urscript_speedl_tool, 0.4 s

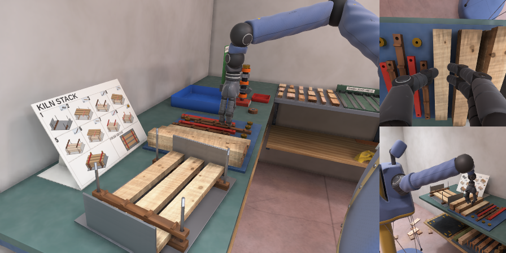R 186 400 1045, -1 100 -2, -41 -2 -91, 19, tips 0 -21 176, 15 20 178, -15 21 178. Base. Camera 1372, 2 39 92, 100 -5 0

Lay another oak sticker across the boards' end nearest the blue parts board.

speedl(in_tool([0.021, -0.227, 0.029, 0.03, -0.01, -0.06]), a=5)
rq_move(224)
set_thumb([0.000, 0.000, 0.000])
set_index([0.000, 0.000, 0.000])
set_middle([0.000, 0.000, 0.000])
set_base([0.000, 0.000, 0.000])
